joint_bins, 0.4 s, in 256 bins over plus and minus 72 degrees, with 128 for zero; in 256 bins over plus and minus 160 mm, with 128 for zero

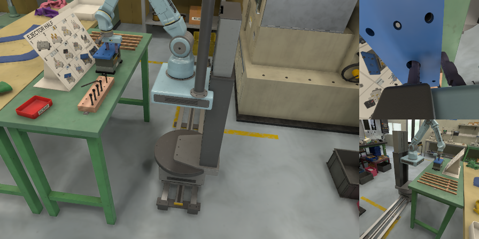R joints 3 27 -2 121 -8 38 72, 480 -39 928, 0 0 -100, -100 -3 0, 37. Torso joints 515. Base. Camera -91 1323 1597, 8 -77 -63, -99 -14 4

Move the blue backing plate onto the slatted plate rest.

127 129 127 123 124 140 125 0 128 128 128 128
